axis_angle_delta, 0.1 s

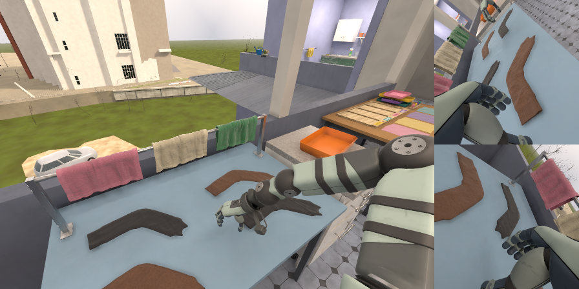R 429 -279 962, -1 0 -100, 77 64 0, 54, tips 13 6 105, 18 73 106, 3 73 105, -10 73 102. L 430 279 963, 0 0 -100, -36 93 0, 54, tips 13 -6 105, 18 -73 106, 3 -72 105, -10 -73 102. Base. Head -31 32. Camera 132 -44 1514, 72 -45 -53, -52 -85 0

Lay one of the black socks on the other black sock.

right position: -0.1 -0.1 0.0; rotation: 0.99 -0.12 0.02 0.2; gripper: 5.5; thumb: 0.0 0.0 0.0; index: 0.0 0.0 0.0; middle: 0.0 0.0 0.0; ring: 0.0 0.0 0.0
left position: -0.1 -0.1 0.1; rotation: 0.99 -0.12 0.01 0.2; gripper: 5.4; thumb: 0.0 0.0 0.0; index: 0.0 0.0 0.0; middle: 0.0 0.0 0.0; ring: 0.0 0.0 0.0
base: 0.3 0.8 0.0
